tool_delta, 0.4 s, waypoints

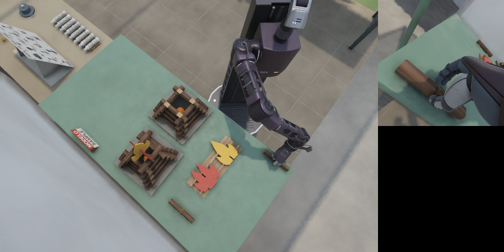R 476 1194 206, -1 100 0, -64 -1 -77, 28, tips 13 21 104, 20 60 105, 5 62 104, -9 34 55, -18 33 49. Base. Camera 1225, 0 95 31, 100 0 0

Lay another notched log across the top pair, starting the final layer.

R500499512501501500498t499497501i500499500m500492501r500500501l500500501 B500500500
